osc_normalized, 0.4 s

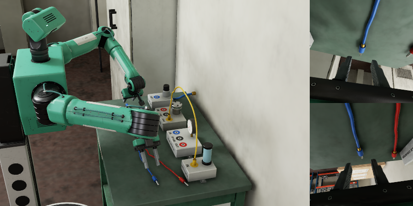R 469 -299 65, 9 -65 -75, 99 14 1, 42. L 484 325 62, -11 64 -76, -99 -17 1, 42. Base. Camera 151 -1611 1103, 21 85 -48, 97 -25 0

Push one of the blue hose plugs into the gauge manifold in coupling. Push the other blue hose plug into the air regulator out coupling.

[0.013, -0.125, -0.240, 0.006, 0.003, 0.005, 0.23, -0.008, 0.089, -0.233, 0.006, -0.011, 0.011, 0.23, 0.000, 0.000, 0.000]
